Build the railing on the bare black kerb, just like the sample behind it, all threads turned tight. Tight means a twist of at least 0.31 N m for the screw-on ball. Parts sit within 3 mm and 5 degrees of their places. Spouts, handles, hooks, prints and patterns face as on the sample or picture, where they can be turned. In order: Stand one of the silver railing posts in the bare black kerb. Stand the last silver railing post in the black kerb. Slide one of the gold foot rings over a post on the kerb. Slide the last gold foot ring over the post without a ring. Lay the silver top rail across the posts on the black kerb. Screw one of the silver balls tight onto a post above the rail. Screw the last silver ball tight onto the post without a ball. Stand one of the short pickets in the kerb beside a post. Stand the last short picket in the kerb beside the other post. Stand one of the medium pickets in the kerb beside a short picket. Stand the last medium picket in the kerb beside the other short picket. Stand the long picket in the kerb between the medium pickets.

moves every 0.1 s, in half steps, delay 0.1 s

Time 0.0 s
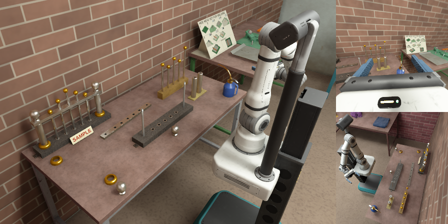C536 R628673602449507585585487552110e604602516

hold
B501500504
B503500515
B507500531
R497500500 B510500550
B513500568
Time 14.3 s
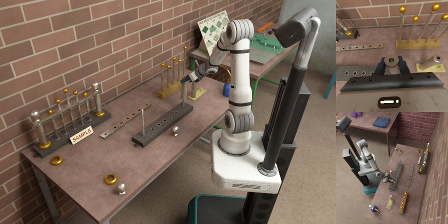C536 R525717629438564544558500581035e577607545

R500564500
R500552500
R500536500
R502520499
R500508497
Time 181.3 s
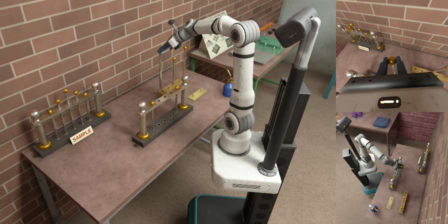C536 R489661616427564522529500596024e577603527

R495442397498486501500
R494446396498486501500
R494462396500488500500
R495480400500488500500
R496512422500488500500
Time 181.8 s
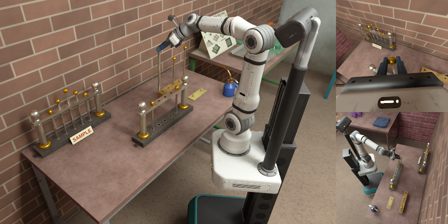C536 R488648590425564514518500598024e588602510

R497540451500490500500
R496550478498494501500
R500538493
R502520499499498498500
hold
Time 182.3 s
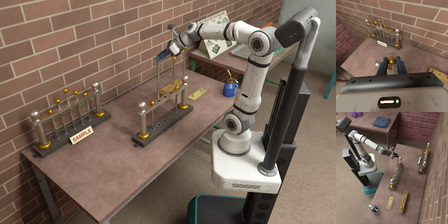C536 R488657580423564509513501599024e592603506

hold
R500500500
hold
R500506500
R500514500
R500522500
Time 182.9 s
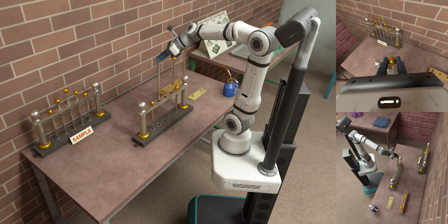C536 R488658580424564509512501599024e591602506

R500526500
R500540500
R500556500
R500566500
R500570500
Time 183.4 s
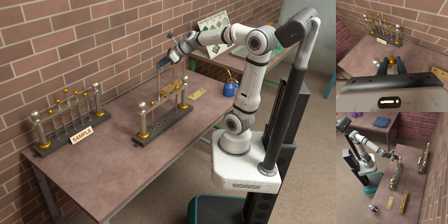C536 R488669580424564509512501599024e590602508

R502570499
R502570499
R500568500
R500570500
R500570500
